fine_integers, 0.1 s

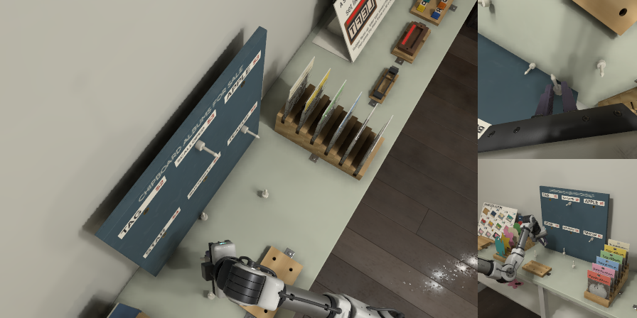R 899 73 118, 48 -2 -88, -69 61 -39, 17. Base. Camera 736 147 1162, 26 -27 -93, -73 -68 0
89851,7268,11845,-11777,24095,-3329,1660,0,0,0

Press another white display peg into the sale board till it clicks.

90623,8550,14513,-9116,24183,-6961,0,-2,0,0
